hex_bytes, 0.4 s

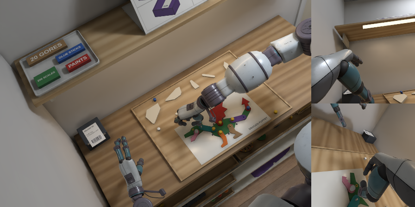R -49 1350 759, 0 100 -1, -99 0 13, 10, tips 24 37 133, 26 79 135, 9 54 93. L -299 1232 584, -9 40 91, 42 85 -33, 119, tips 22 14 152, 30 -130 154, 6 -130 154. Base. Camera 1402, -13 83 55, 99 16 0

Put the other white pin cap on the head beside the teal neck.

80EC6880E8137FEA91EAC800800800800800800800800800800800800800800800000800800800800800800800800800800800800
